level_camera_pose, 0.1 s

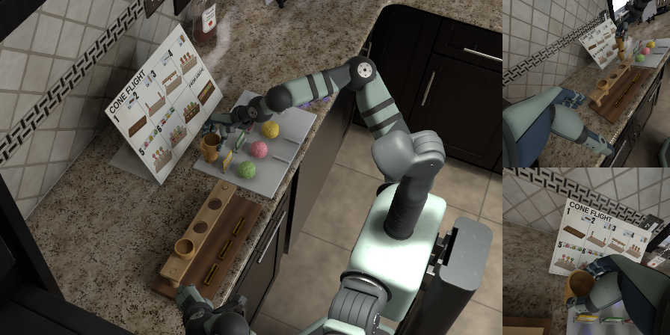R -85 1304 1092, -34 90 -28, -64 -1 77, 47, tips 12 9 105, 18 69 105, 3 69 105, -10 64 103. L -78 1247 577, 29 91 29, 71 0 -70, 81, tips 13 10 103, 18 -89 104, 3 -90 105, -11 -90 102. Base. Camera 1506, 2 79 61, 100 -2 0
R479826523466590472436499577047t500500500i500500500m500500500r500500500 L480812394529591529571500430081t500500500i500500500m500500500r500500500 B500500500

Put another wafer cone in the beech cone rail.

R477825510468590470430499571033t500503500i500498500m500499500
